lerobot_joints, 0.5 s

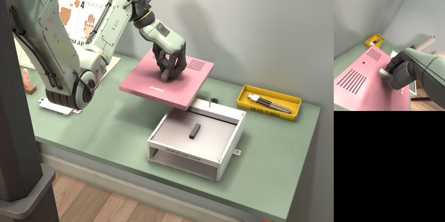R joints 2 15 98 -39 -109 79, 559 -139 159, 0 1 -100, -8 -100 -1, 11, tips 20 41 148, 31 71 150, 8 71 150, -14 52 68. Torso joints 766. Base. Camera -609 -530 1017, 73 25 -64, 33 -94 1
{"j1.pos": 2.0, "j2.pos": 14.5, "j3.pos": 97.5, "j4.pos": -39.1, "j5.pos": -109.0, "j6.pos": 78.6, "grip.pos": 9, "thumb_x.pos": 20.1, "thumb_y.pos": 40.6, "thumb_z.pos": 148.2, "index_x.pos": 31.2, "index_y.pos": 70.5, "index_z.pos": 150.0, "middle_x.pos": 8.2, "middle_y.pos": 70.8, "middle_z.pos": 149.8, "ring_x.pos": -13.5, "ring_y.pos": 51.5, "ring_z.pos": 67.6, "t1.pos": 766.2, "forward.pos": 0.0, "left.pos": 0.0, "turn_left.pos": 0.0}

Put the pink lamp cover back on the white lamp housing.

{"j1.pos": 15.5, "j2.pos": 4.6, "j3.pos": 110.4, "j4.pos": -37.4, "j5.pos": -103.1, "j6.pos": 66.2, "grip.pos": 0, "thumb_x.pos": 22.9, "thumb_y.pos": 67.4, "thumb_z.pos": 137.7, "index_x.pos": 28.7, "index_y.pos": 57.1, "index_z.pos": 145.1, "middle_x.pos": 7.2, "middle_y.pos": 58.2, "middle_z.pos": 143.3, "ring_x.pos": -13.5, "ring_y.pos": 50.7, "ring_z.pos": 68.1, "t1.pos": 766.3, "forward.pos": -0.1, "left.pos": 0.0, "turn_left.pos": 0.0}
